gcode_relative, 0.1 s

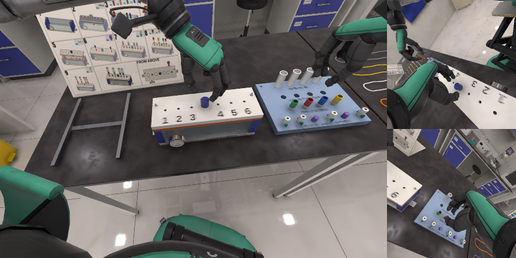R 511 -156 992, 0 -1 -100, 91 42 -1, 17, tips 15 31 124, 23 64 125, 6 64 125, -10 40 66, -21 39 59. L 433 98 963, 0 -3 -100, 16 99 -3, 36, tips 15 -21 124, 24 -72 125, 7 -73 125, -10 -40 66, -22 -39 59. Base. Head 17 46. Camera 154 24 1231, 52 21 -83, 29 -96 -5

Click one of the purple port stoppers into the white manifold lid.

T1 G91 G1 X0.8 Y-7.0 Z-12.1 A0.0 B0.0 C3.2 S21.8
T2 G91 G1 X2.5 Y10.5 Z11.6 A0.0 B-0.1 C3.4 S36.1
